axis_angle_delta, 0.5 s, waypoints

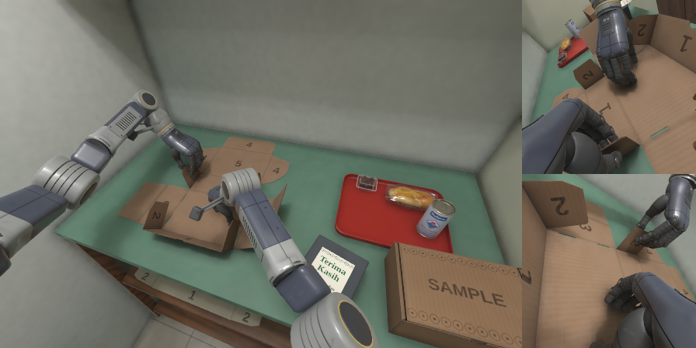R 513 178 836, 0 0 -100, 37 93 0, 55, tips 15 11 124, 21 81 125, 4 80 125, -12 82 122, -27 84 109. L 581 363 880, -9 -1 -100, -22 97 1, 6, tips 15 -32 124, 21 -55 126, 4 -52 125, -12 -57 122, -28 -58 109. Base. Camera 216 -168 1411, 60 41 -69, 51 -86 -6

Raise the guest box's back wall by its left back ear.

right position: -0.1 -0.3 -1.5; rotation: -0.76 0.64 0.10 0.4; gripper: 5.2; thumb: 0.0 0.3 0.0; index: -0.1 -0.1 0.0; middle: 0.0 0.1 0.1; ring: 0.0 0.0 0.0; little: 0.0 0.0 0.0
left position: 0.1 0.0 -0.1; rotation: -0.58 0.00 0.81 0.2; gripper: 0.0; thumb: 0.0 -1.1 -0.3; index: 0.0 1.0 -0.2; middle: 0.0 0.5 -0.1; ring: 0.0 1.0 0.0; little: 0.0 0.8 0.0
base: 0.0 0.0 0.0
